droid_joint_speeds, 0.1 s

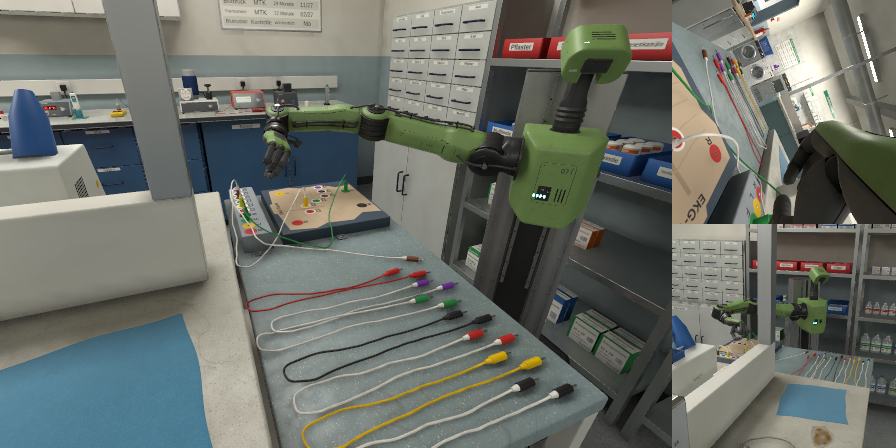R joints -18 104 36 81 60, 447 -655 123, 64 -4 -76, 50 78 39, 5, tips 18 32 106, 18 62 108, 6 43 74, -10 40 66. Torso joints 467. Base. Camera 1115 -137 411, -80 -39 -45, -44 90 1

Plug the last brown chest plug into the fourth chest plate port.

[0.03, 0.15, 0.47, 0.01, 0.63, 0.94, 0.000, 0.000, 0.000, 0.000, 0.000, 0.000, 0.000, 0.000, 0.000, 0.000, 0.000, 0.000, 0.000, 0.000, 0.000, 0.00]
